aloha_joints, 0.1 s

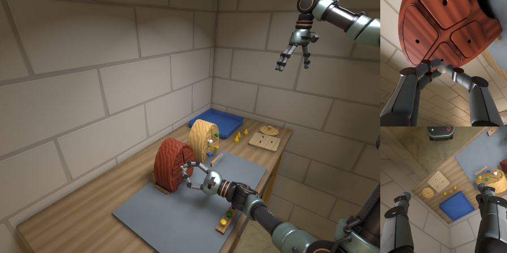R joints 105 -24 10 7 -114 -64, 621 19 1350, 0 0 -100, 0 100 0, 126, tips 0 -75 146, 12 74 147, -12 74 147. L joints -15 27 89 -87 -44 73, 503 549 1002, 76 64 8, -41 58 -70, 9, tips 0 13 144, 12 -13 146, -12 -12 146. Torso joints 829. Base. Camera -72 736 1520, 83 -29 -47, -32 -95 1
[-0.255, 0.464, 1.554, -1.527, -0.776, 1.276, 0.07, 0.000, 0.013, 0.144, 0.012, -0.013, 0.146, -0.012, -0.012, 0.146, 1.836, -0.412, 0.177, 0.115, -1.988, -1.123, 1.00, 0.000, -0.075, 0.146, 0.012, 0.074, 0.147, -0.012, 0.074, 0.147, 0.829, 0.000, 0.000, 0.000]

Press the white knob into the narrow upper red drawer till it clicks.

[-0.247, 0.462, 1.546, -1.534, -0.774, 1.288, 0.00, 0.000, -0.009, 0.133, 0.012, 0.006, 0.137, -0.012, 0.006, 0.138, 1.830, -0.412, 0.187, 0.113, -1.993, -1.123, 1.00, 0.000, -0.075, 0.146, 0.012, 0.074, 0.147, -0.012, 0.074, 0.147, 0.829, 0.000, 0.000, 0.000]
